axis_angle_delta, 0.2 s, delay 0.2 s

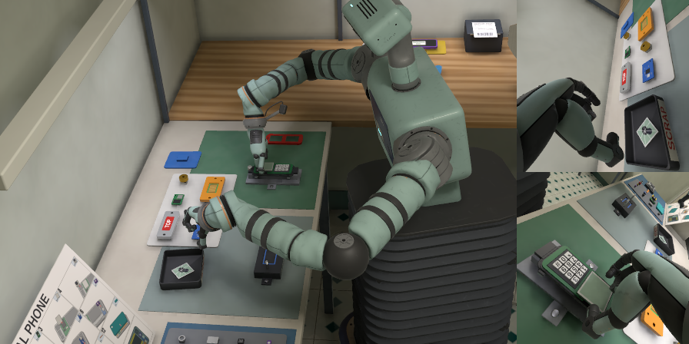R 401 -202 861, -11 -10 -99, 25 96 -13, 30, tips 13 10 91, 13 69 91, 5 37 62. L 608 154 943, 37 -7 -93, -39 89 -22, 31, tips 13 -10 91, 13 -69 91, 5 -37 62. Base. Camera 499 1518 2096, -4 -81 -59, -99 11 -9

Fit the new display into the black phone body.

right position: 0.1 0.1 2.7; rotation: 0.71 -0.70 0.05 8.3; gripper: 3.0; thumb: -0.1 0.0 0.0; index: 0.0 0.1 0.0; middle: 0.0 0.0 0.0
left position: 0.0 0.0 0.0; rotation: 0.94 -0.35 0.02 0.1; gripper: 3.1; thumb: 0.0 0.0 0.0; index: 0.0 0.0 0.0; middle: 0.0 0.0 0.0
base: 0.0 0.0 0.0
